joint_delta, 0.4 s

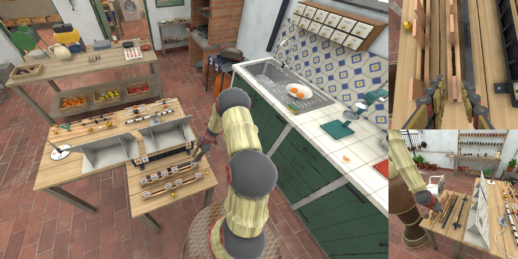R joints 24 27 47 82 40 38 -143, 532 -105 147, 5 42 -91, 99 -11 0, 26. Torso joints 415. Base. Camera 48 153 1102, 57 -30 -77, -46 -89 0

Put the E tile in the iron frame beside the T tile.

R500554520455525479469500 B500500500
